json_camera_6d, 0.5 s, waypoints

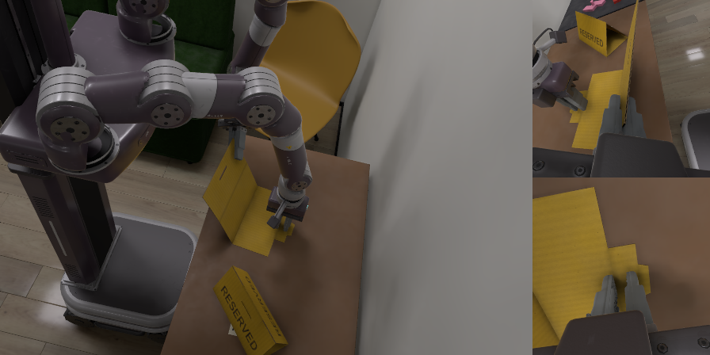R 43 123 1257, -11 59 80, 95 30 -9, 14. L -78 -58 1222, -5 99 -14, -88 2 47, 5. Base. Camera 1083, 13 -59 -80
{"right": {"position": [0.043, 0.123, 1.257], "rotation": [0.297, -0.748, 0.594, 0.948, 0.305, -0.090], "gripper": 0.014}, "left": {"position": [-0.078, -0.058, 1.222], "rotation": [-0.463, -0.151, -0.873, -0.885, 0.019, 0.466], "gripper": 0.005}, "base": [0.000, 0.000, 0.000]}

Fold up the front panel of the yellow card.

{"right": {"position": [0.039, 0.126, 1.260], "rotation": [0.288, -0.745, 0.601, 0.948, 0.311, -0.070], "gripper": 0.014}, "left": {"position": [-0.019, -0.048, 1.206], "rotation": [-0.174, -0.118, -0.978, -0.956, -0.220, 0.196], "gripper": 0.000}, "base": [0.001, 0.000, 0.000]}
